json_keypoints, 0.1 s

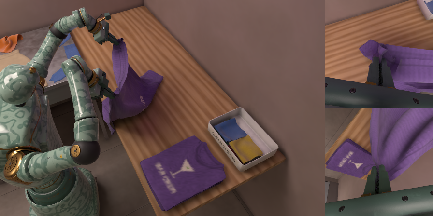R 474 -54 1203, 46 8 -88, 28 93 23, 3. L 549 307 1201, 62 4 -78, -23 -94 -23, 4. Base. Camera 512 -822 1984, 14 63 -77, 97 -26 -3
{"right": {"points": [418.7, -63.5, 1308.6, 471.1, -65.1, 1200.0, 477.5, -43.3, 1205.3]}, "left": {"points": [474.5, 302.4, 1294.6, 546.4, 296.1, 1198.0, 551.8, 318.3, 1203.5]}, "base": [0.0, 0.0, 0.000]}

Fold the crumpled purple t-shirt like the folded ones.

{"right": {"points": [425.7, -93.5, 1328.2, 491.0, -99.0, 1227.2, 495.2, -78.8, 1231.0]}, "left": {"points": [468.6, 278.2, 1315.2, 547.5, 270.8, 1224.6, 551.1, 290.9, 1228.4]}, "base": [0.1, 0.0, 0.000]}
